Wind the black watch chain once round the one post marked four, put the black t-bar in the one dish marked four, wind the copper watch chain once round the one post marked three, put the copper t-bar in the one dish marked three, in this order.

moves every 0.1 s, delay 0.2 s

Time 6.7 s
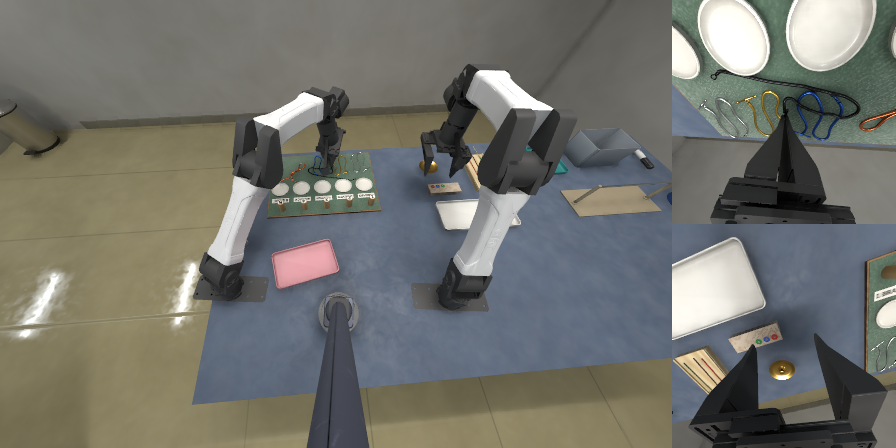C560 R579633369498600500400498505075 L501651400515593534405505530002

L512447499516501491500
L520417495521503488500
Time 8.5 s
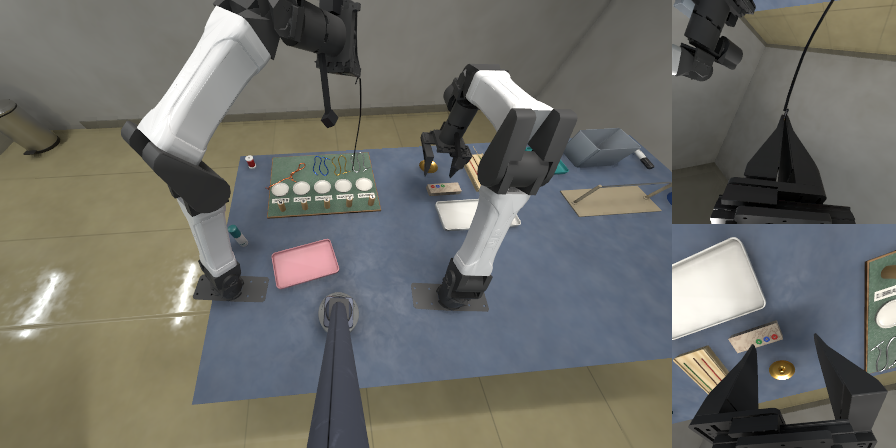C560 R579633369498600500400498505075 L511559382557536574418520553002

L417512441488491510500
L411506435489489508500
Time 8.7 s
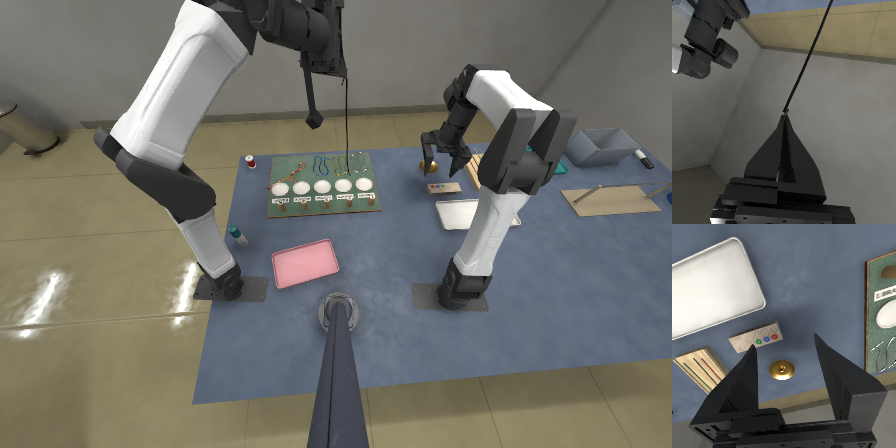C560 R579633369498600500400498505075 L503561377553543573416519550002

L407501432490487506500
L407500433491485505500
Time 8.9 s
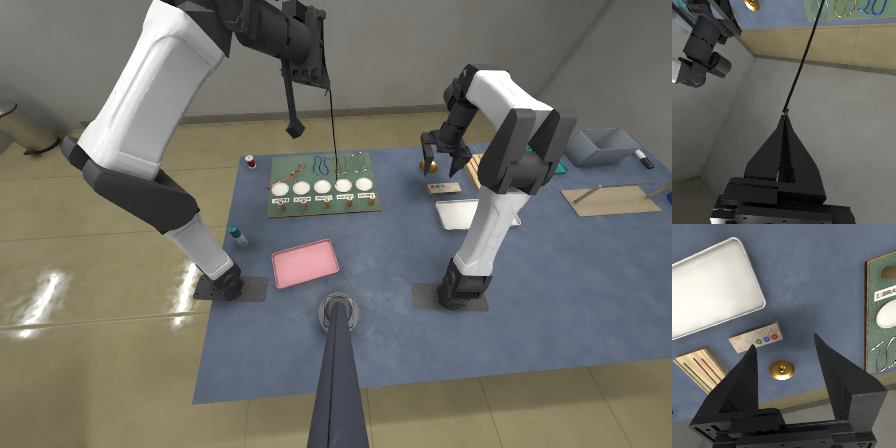C560 R579633369498600500400498505075 L493562369549549572413518547002

L409503437492482505500
L414508441493481504500
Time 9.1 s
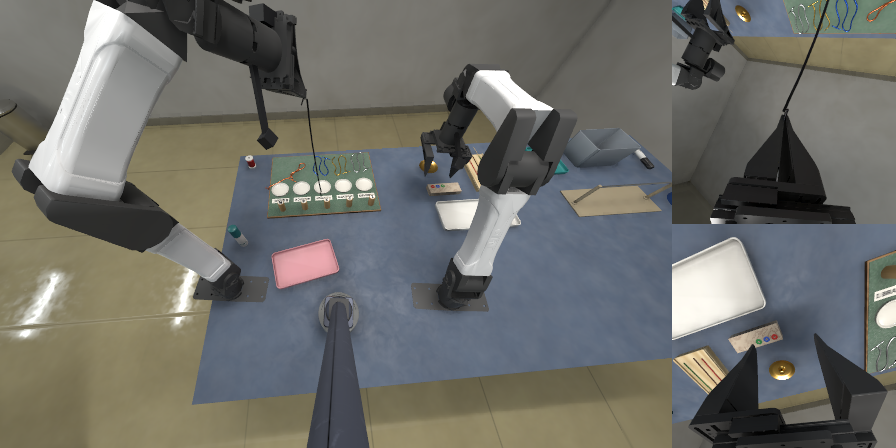C560 R579633369498600500400498505075 L480560360545551574411518542002

L423511447494481503500
L433514454495482502500
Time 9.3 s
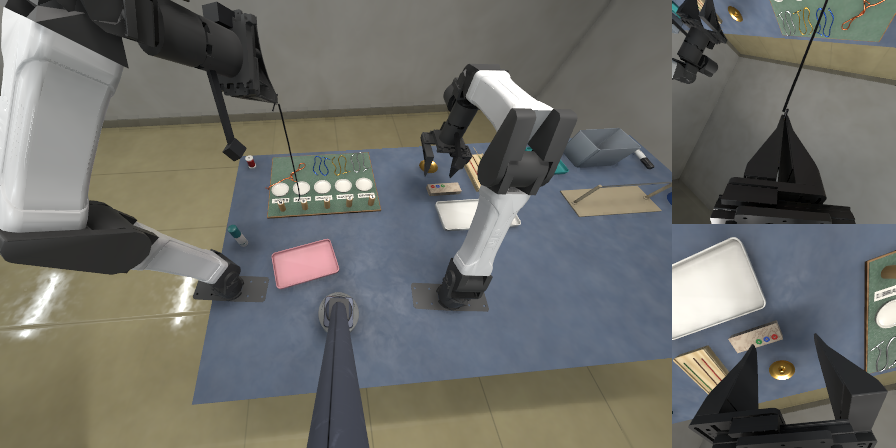C560 R579633369498600500400498505075 L468558351539552576408518535002

L446519462494484502500
L459528469492487502500
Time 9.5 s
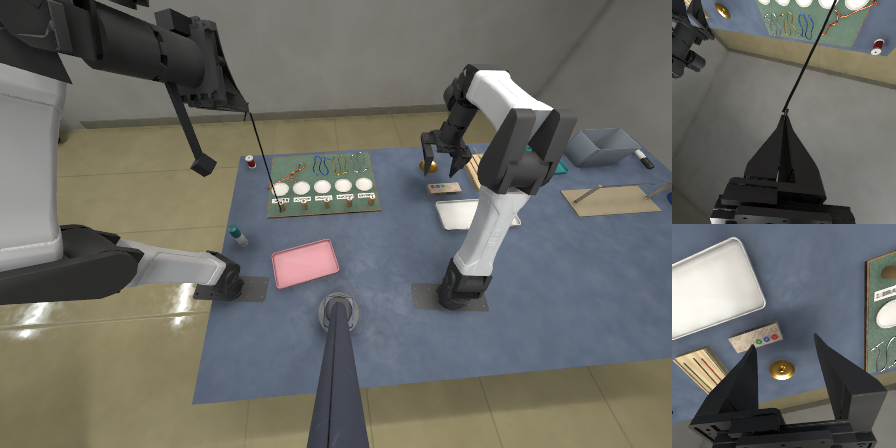C560 R579633369498600500400498505075 L456558344531552579405518526002

L474545477486492504500
L486560485481497505500
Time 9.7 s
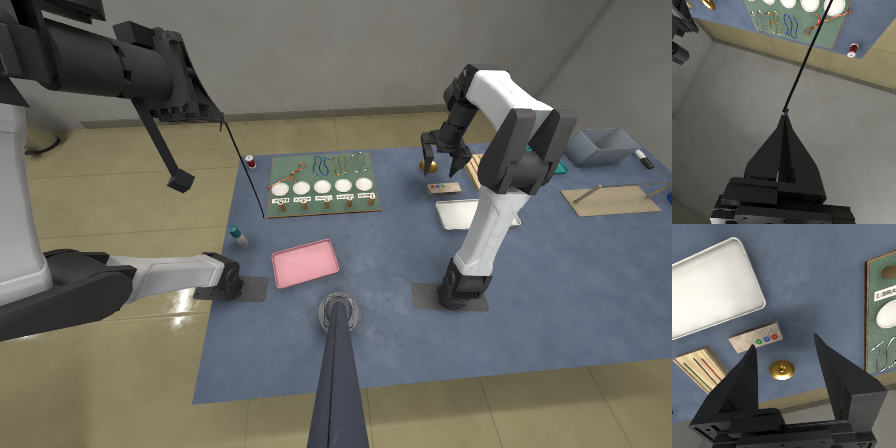C560 R579633369498600500400498505075 L448560338523552582403518516002

L494564493476500507500
L498559500475502508500
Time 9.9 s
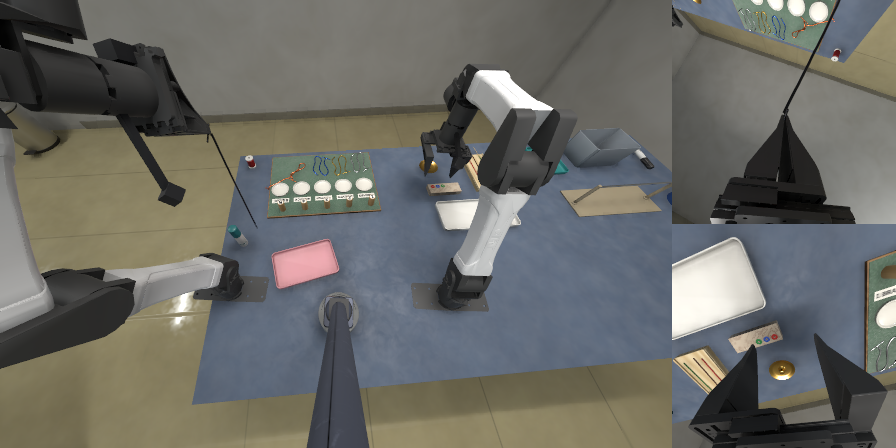C560 R579633369498600500400498505075 L444565336518557580402518509002

L501542503481503506500
hold
